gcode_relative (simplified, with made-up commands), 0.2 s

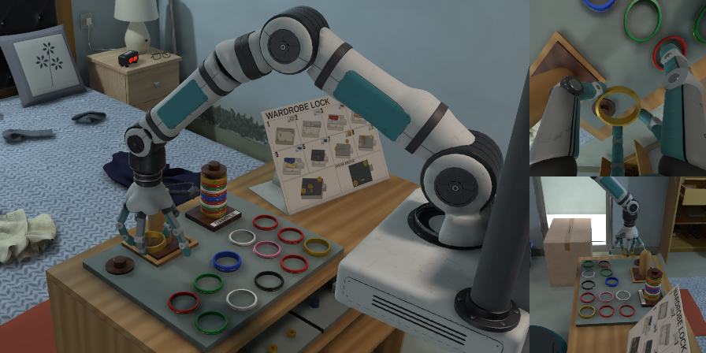R 680 105 119, 0 0 -100, 19 98 0, 66, tips 0 -40 146, 93 -30 144, 24 34 146, -24 33 146, -93 -30 144. Base. Camera -166 942 908, 49 -74 -47, -82 -57 5

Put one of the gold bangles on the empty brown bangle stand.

G91 G1 X13.2 Y-20.3 Z35.0 A0.0 B0.0 C0.0 S50.6
M100 (index) -2.4 1.3 0.5
M100 (little) 2.4 1.3 0.5
